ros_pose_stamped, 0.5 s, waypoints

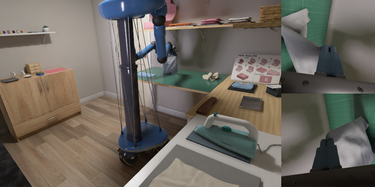R 638 -66 1070, 79 0 -62, -62 0 -79, 2. L 637 126 1071, 79 0 -62, 62 0 79, 2. Base. Camera -1202 -1094 1380, 70 62 -36, 65 -76 -6
right_pose: {position: {x: 0.6375, y: -0.0663, z: 1.0697}, orientation: {x: -0.636, y: 0.636, z: -0.309, w: 0.309}}
right_gripper: {position: 0.0021}
left_pose: {position: {x: 0.6375, y: 0.1257, z: 1.0706}, orientation: {x: 0.636, y: 0.635, z: 0.311, w: 0.309}}
left_gripper: {position: 0.0020}
base: {forward: 0.0000, left: 0.0000, turn_left: 0.000}

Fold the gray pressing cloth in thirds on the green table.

right_pose: {position: {x: 0.6374, y: -0.0659, z: 1.0697}, orientation: {x: -0.636, y: 0.637, z: -0.308, w: 0.308}}
right_gripper: {position: 0.0050}
left_pose: {position: {x: 0.6377, y: 0.1267, z: 1.0703}, orientation: {x: 0.638, y: 0.636, z: 0.308, w: 0.306}}
left_gripper: {position: 0.0042}
base: {forward: 0.0001, left: 0.0002, turn_left: 0.000}
